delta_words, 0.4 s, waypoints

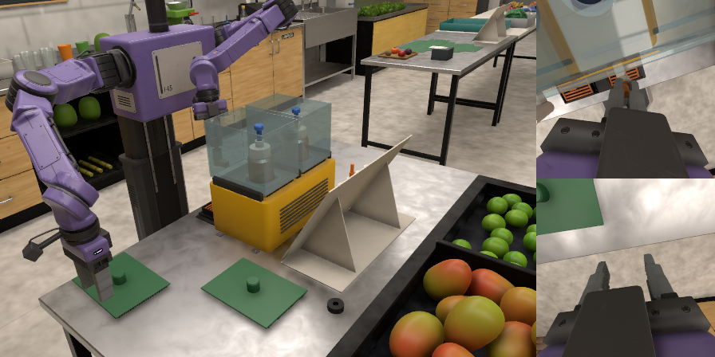R -370 572 681, 0 100 0, 77 -1 -63, 54. L -177 479 1207, 11 95 -28, -93 0 -37, 10. Base. Camera 718, -2 45 89, 100 4 0

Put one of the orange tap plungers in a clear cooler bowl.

R right 0 tipaway 0 L down 3 away 1 cw 1 close 10 B500500500
